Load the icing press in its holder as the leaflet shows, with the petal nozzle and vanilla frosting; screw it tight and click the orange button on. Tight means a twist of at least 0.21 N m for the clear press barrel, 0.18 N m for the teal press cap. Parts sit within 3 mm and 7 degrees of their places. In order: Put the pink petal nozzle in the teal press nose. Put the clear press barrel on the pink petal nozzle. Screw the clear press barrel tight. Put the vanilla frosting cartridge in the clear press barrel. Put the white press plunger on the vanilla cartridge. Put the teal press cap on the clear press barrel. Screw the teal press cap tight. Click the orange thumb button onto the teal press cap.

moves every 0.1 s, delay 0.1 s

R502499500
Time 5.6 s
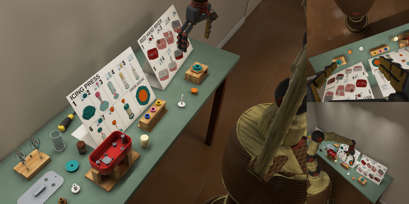C545 R544682523501600500422500437132e604566451

B503503500
B510511500
R500498500 B520522500
B529531500
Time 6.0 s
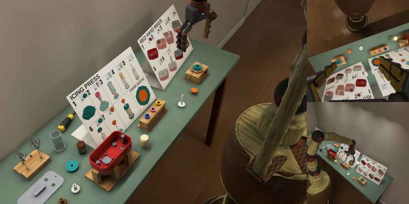C545 R543682523500600499422500437132e602566451

B535536500
B536537500
B533534500
B525527500
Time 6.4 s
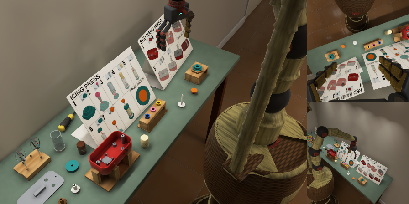C545 R520683525501600499422500437132e583566453

B515516500
hold
hold
hold
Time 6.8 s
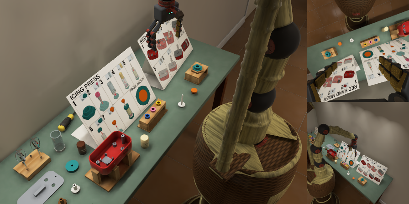C545 R514682525501600500422500437132e574566452

hold
hold
hold
hold
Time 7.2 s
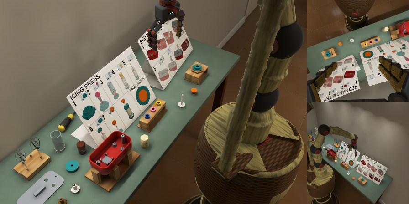C545 R514682525501600499422500437132e574566453

hold
hold
hold
R496510493500498500460
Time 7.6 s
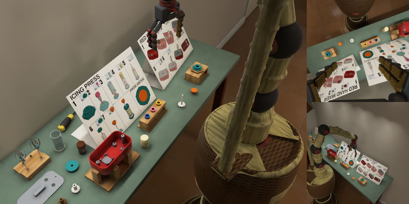C545 R514682525501600500422500437132e574566453

R490523486500497500460
R485541478500494500460
R482550474500492501500
R480557471500489501460
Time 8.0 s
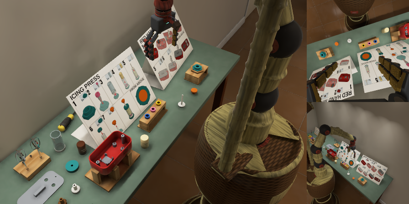C545 R509694519501600500426501433128e571568455

R480558471500488501460
R480559471500488501460
R481559472500489502460
R482558473500489502460
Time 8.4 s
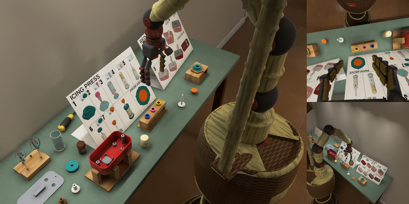C545 R500718508502600500437501422094e559573460

R484556476500491502460
R490546485500494502461
R496534493500496501500
R501517498500498501500
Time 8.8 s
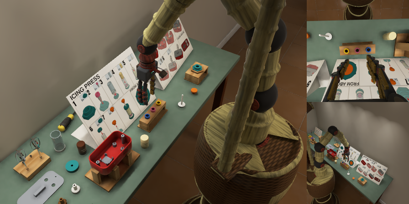C545 R495739500501600500446500416057e545582466

hold
hold
hold
R501499500
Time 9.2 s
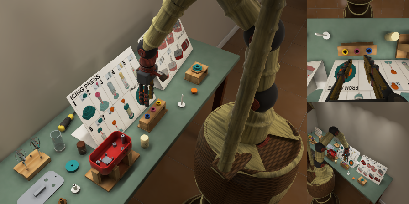C545 R495742500500600500447500415041e543585467

hold
hold
R502498500
R502497500
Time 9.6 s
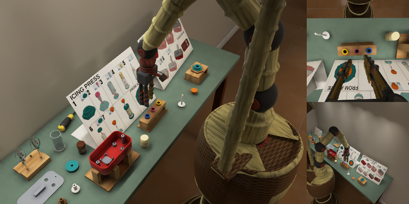C545 R494742500500600500447500415041e542585467

hold
hold
hold
R507503497
R513508494
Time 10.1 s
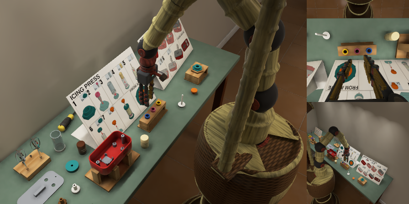C545 R495741500500600500447500415041e543585467

R517512492
R515513493
R511514495
R507514497
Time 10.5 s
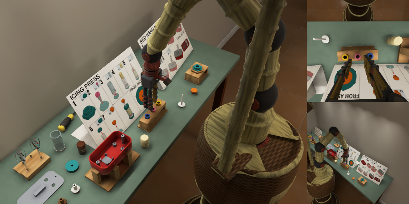C545 R499746498500600500447500415041e543586468

R503512499
R502509499
R502505499
R501502500
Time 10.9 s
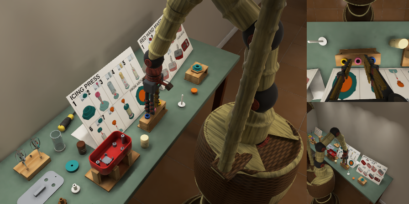C545 R501752497500600500447500415041e540589470

R501500500
hold
hold
R502498500500500500478
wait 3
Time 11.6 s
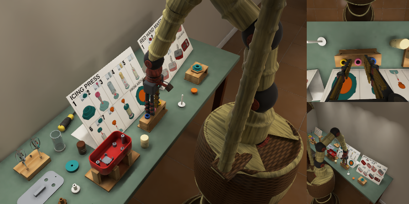C545 R501753497500600500447500415041e539589470

hold
hold
hold
hold
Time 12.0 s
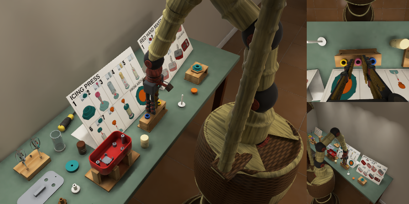C545 R501753497500600500447500415024e539589470

hold
R501499499500500501495
hold
R501499500500500500500
hold
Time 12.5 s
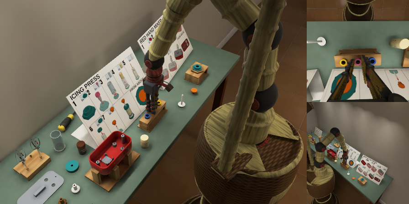C545 R501753497500600500447500415023e540589470

hold
hold
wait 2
R502487499
R502474500
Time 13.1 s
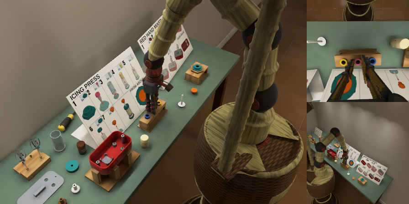C545 R501753497500600500447500415023e539589470

R502462500
R504460502
R510462512
R518467524
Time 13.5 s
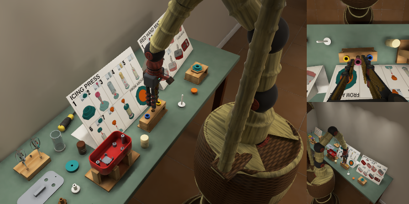C545 R501741497500600500447500415023e547582465

R528476538
R536483547
R541490552
R542494553
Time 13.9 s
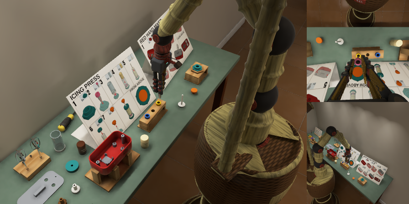C545 R511731510499600499447499415023e557578466

R542498552
R541498552
R541498552
R541497553
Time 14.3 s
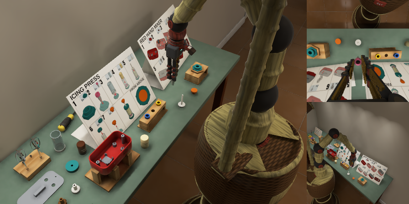C545 R525729528499600499447498415023e563579475

R542497553
R542498553
R541499552
R540499552
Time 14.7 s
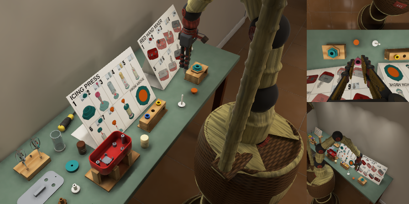C545 R543728551499600499447498415023e569582486

R538500549
R534503543
R524506531
R514507518
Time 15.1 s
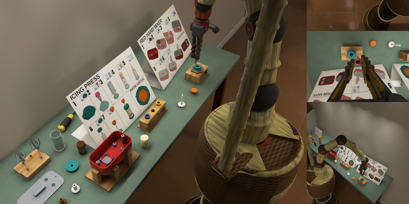C545 R558729571499600499447498415023e575587497

R505505505
R501501499
hold
hold
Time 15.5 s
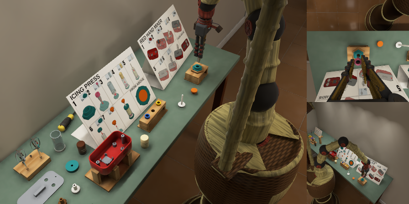C545 R562731576500600499447499415023e577589501

hold
hold
hold
R499498497
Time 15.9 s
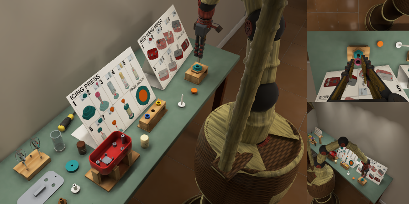C545 R562731576500600499447499415023e577590501

hold
hold
hold
R500498499
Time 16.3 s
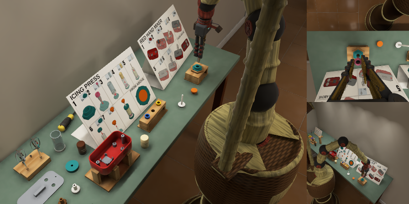C545 R562731575500600500447499415023e576589501

hold
R499501498
R499508498
R499517497
R500523498
